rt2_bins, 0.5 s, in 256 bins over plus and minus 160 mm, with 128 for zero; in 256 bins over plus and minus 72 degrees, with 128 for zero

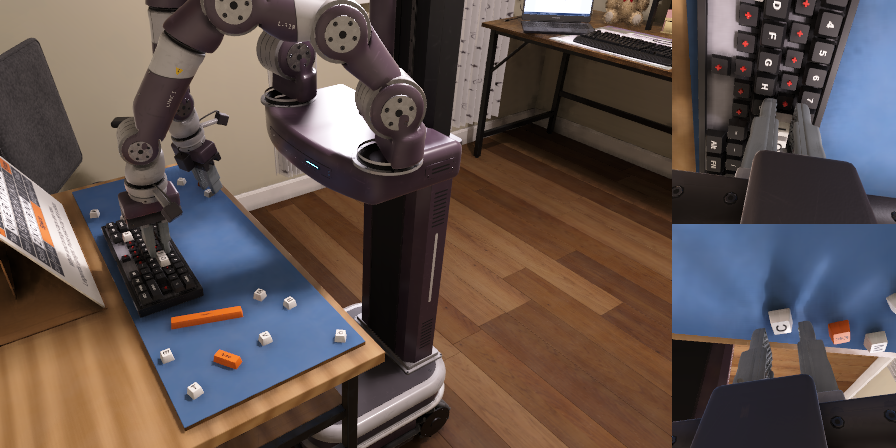R 271 -198 793, -26 -10 -96, 37 -93 -1, 25. L 456 12 811, 1 -11 -99, -100 2 -1, 15. Base. Camera 623 906 1399, -45 -71 -54, -84 54 -1

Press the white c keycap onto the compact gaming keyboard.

0 129 129 130 128 128 128 221 128 130 132 128 128 128 175 128 128 128
